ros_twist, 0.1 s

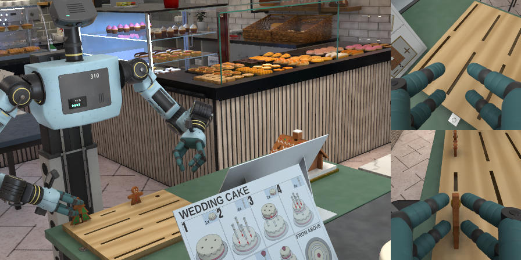R 365 -201 61, 0 85 -53, 100 0 0, 12, tips 19 -15 130, 19 13 130, -19 13 129, -19 -14 130. L 511 140 146, 41 -65 -64, -85 -53 0, 24, tips 18 20 131, 19 -20 131, -19 -20 131, -19 20 131. Base. Camera 1825 -825 736, -76 59 -28, 62 78 -5

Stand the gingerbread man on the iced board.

right_twist: {linear: {x: 0.000, y: 0.000, z: 0.000}, angular: {x: 0.00, y: 0.00, z: 0.00}}
right_gripper: {position: 0.008}
right_thumb: {thumb_x: 0.000, thumb_y: 0.018, thumb_z: -0.001}
right_index: {index_x: 0.000, index_y: -0.018, index_z: 0.007}
right_middle: {middle_x: 0.000, middle_y: 0.000, middle_z: 0.000}
right_ring: {ring_x: 0.000, ring_y: 0.024, ring_z: 0.011}
left_twist: {linear: {x: 0.000, y: 0.000, z: 0.000}, angular: {x: 0.00, y: 0.00, z: 0.00}}
left_gripper: {position: 0.024}
left_thumb: {thumb_x: 0.000, thumb_y: 0.000, thumb_z: 0.000}
left_index: {index_x: 0.000, index_y: 0.000, index_z: 0.000}
left_middle: {middle_x: 0.000, middle_y: 0.000, middle_z: 0.000}
left_ring: {ring_x: 0.000, ring_y: 0.000, ring_z: 0.000}
cmd_vel: {linear: {x: 0.000, y: 0.000}, angular: {z: 0.00}}
